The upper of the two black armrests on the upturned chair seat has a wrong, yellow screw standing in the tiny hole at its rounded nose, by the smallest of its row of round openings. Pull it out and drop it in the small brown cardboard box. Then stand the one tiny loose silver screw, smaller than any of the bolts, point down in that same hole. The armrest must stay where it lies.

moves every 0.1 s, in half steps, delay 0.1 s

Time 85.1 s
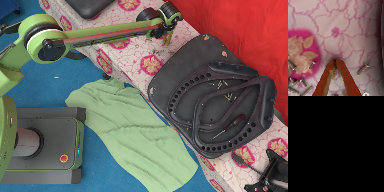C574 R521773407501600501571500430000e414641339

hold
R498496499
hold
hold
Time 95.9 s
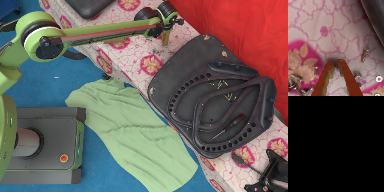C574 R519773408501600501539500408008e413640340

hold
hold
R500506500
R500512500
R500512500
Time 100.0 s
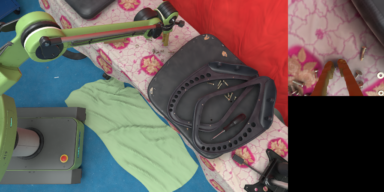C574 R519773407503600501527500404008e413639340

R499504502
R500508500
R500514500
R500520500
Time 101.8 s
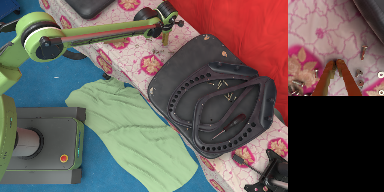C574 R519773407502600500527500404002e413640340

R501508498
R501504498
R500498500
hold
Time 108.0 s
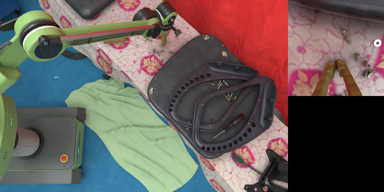C574 R518773407502600500460500408002e413639340

hold
hold
hold
hold
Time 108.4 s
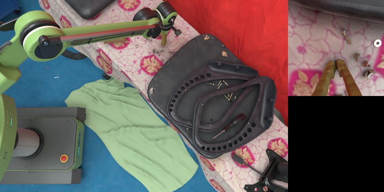C574 R518773406502600500460500408000e413638340

hold
R499500502
hold
hold
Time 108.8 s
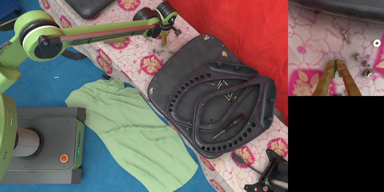C574 R518773406502600500460500408000e412638340

R499500502500506500500
R497498500500516500500
R498498499501522498500
R500498500501518498500
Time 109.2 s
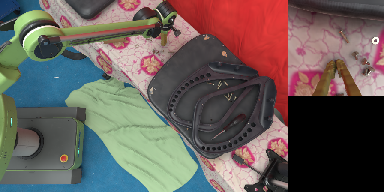C574 R518773406502600500451501413000e412638340

hold
hold
R497498500500500500513
hold
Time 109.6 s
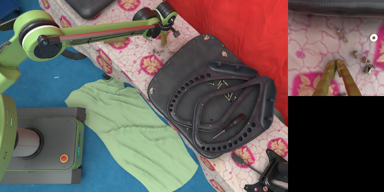C574 R518773406502600500448501415000e412638340

R500498500
hold
hold
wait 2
R496500502499486502496
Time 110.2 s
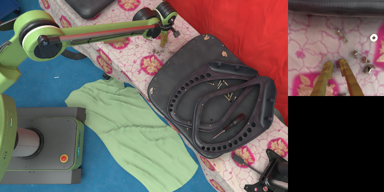C574 R518773406502600500448501415013e412638340

R496500502500476503500
R498500503500482503500
hold
hold
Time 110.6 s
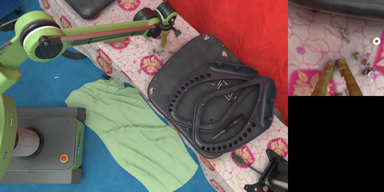C574 R517773407500600500459500409008e413639340

R498496499
hold
hold
hold
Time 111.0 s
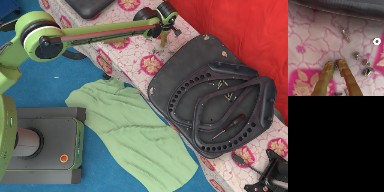C574 R517773407500600500459500409008e413639340

R498498499
R498500499
R500502500
R500500500
hold
hold
R500500500500500500497
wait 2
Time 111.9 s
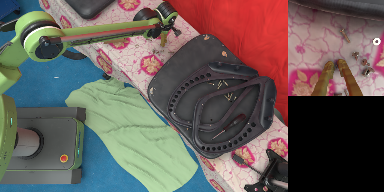C574 R517773407500600500459500409008e413639340

hold
R500500500500500500503
hold
hold
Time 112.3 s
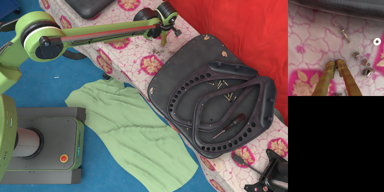C574 R517773407500600500459500409003e413639340

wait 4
R498498499
hold
R500496500
R500494500
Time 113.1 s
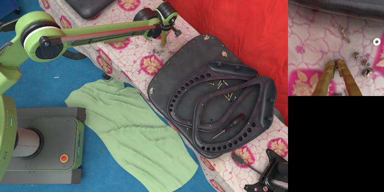C574 R517773406500600500459500409003e413639340

hold
hold
R499496502
hold
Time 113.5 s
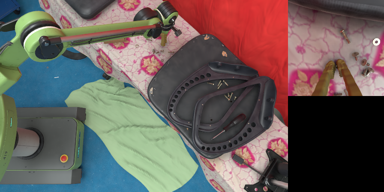C574 R517773407500600500459500409003e413639340

hold
R498492499
R498482499500500497500
R500474497
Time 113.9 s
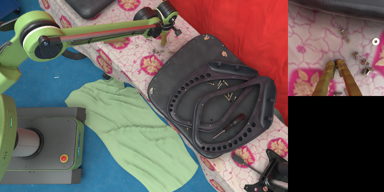C574 R517771406500600500459500409003e412637340

R500468497500502497500
R502460494501502496500
R502450491500502493500
R503444482501502488500
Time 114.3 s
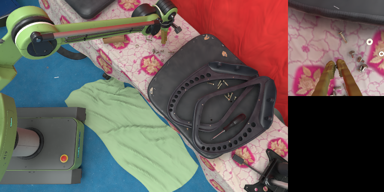C574 R518763405504600500458502409003e410629338

R507440475500502483500
R511438466500504477500
R512438461501506473500
R512442454503506470500
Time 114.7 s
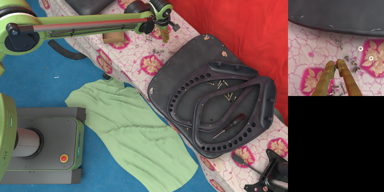C574 R520750398520598500456509411003e404613333

R516446449503504467500
R515452446502504464500
R515454446502502464500
R515458446502502464500
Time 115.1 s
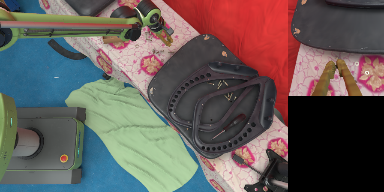C574 R524739386545589502458523412003e397598326

R515464446504502465500
R515466446505500464500
R518468443503500462500
R517472445502500464500
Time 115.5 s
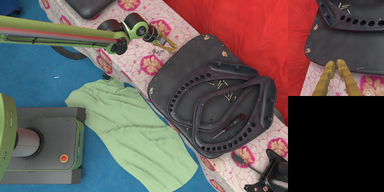C574 R528732374567574504466537414003e393591321

R515472444502498464500
R516472442504496465500
R518474440502496464500
R516476439502496464500
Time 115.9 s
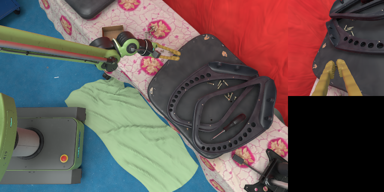C574 R532726361585553508479546414003e395590316

R516478439502494464500
R517480438502494464500
R517480435499492464500
R516482432498490466500
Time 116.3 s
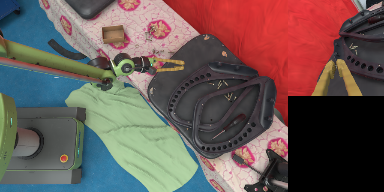C574 R536722347595528514497550414003e402594311

R518482430498490466500
R518484433495488466500
R514486438496488469500
R509488459497492478500
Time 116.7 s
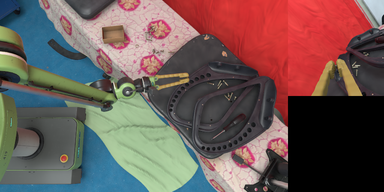C574 R539719332597505522518546413003e412603301

R503492482497496488500
R499496494498498493500
R502500491499498494500
R503498490498496496500
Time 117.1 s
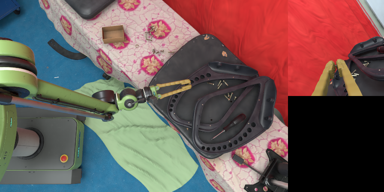C574 R541718326597499525523543413003e415606297

R502496491498496496500
R502496491498496496500
R501496488498498493500
R502496487498498493500
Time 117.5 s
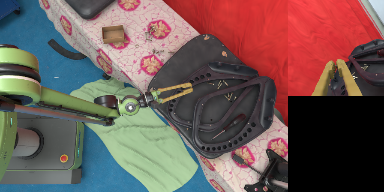C574 R541718323596496528527541413003e417607294

R501496488498496493500
R504496478497494490500
R511496448491488486500
R519498422486480482500
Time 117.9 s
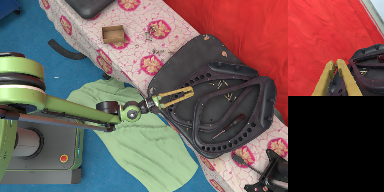C574 R543717316594490533535535413003e420610287

R520502410483474482500
R522508409481470488500
R519510409479470494500
R518514413480472500500
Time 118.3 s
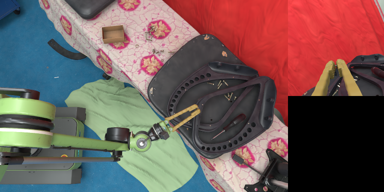C574 R548719296583488554555519419003e424616266

R518520416482470504500
R518524420482470507500
R516528426482472511500
R514532432483474512500
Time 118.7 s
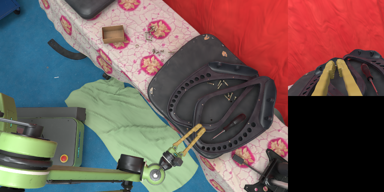C574 R552725278569501572571512431003e423620249

R510538440488478513500
R509542452489482514500
R507542465492486511500
R504540478495490506500
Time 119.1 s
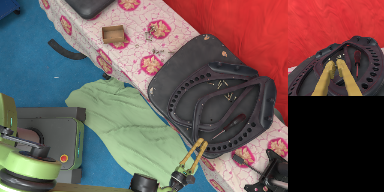C574 R554735267557514581580514441003e425628240

R501536488496494502500
R499524494497498500500
R500510497499500502500
hold
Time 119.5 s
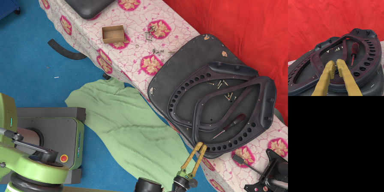C574 R554741265555516582581514443003e426633239

hold
R500506503
R502516507
R502518507
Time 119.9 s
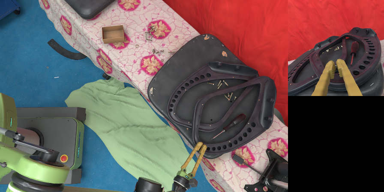C574 R555743266555516582581514443003e427635239

R501514506
R500510503
hold
R499500502
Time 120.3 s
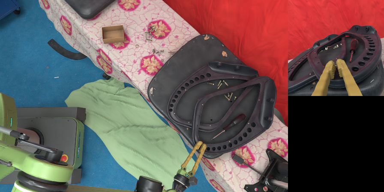C574 R555746267555516582581514443003e428637239

hold
hold
R498498499
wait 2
R498500499
R498502499
